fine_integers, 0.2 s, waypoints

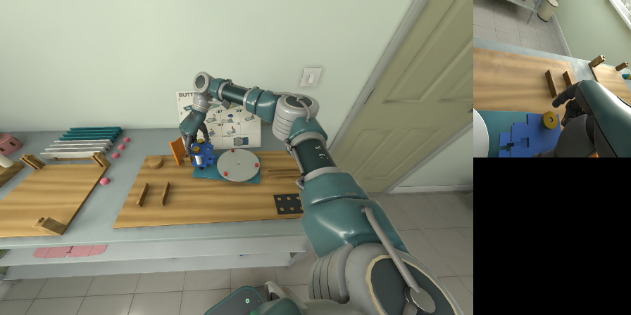R 604 -132 146, 0 -1 -100, -41 91 -1, 51, tips 15 1 125, 15 92 125, 7 44 74, -10 40 66, -21 39 60. Base. Head -29 46. Camera 125 -42 561, 61 -33 -72, -48 -88 0
60359,-13181,14564,6545,-30715,123,5128,1485,144,12457,1500,9156,12520,659,4389,7370,-966,4017,6573,-2149,3906,5964,0,0,0,-5009,8008

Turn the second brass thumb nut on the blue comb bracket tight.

60490,-13734,14496,6563,-30706,136,5068,1465,151,12461,1494,9150,12522,660,4390,7381,-968,4024,6586,-2079,3908,5911,-2,12,1,-4990,8006
